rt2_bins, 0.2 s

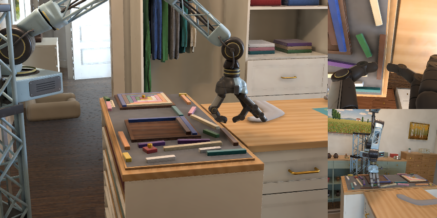R 553 -619 72, -1 0 -100, 77 -64 -1, 21, tips 0 -23 158, 30 123 158, 0 21 160, -30 125 157. Base. Camera -916 -1480 575, 75 60 -26, 63 -78 0

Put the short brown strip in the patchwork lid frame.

0 127 127 124 128 128 127 220 128 128 128 128 128 128 128 128 128 128 128 128 128 128 128
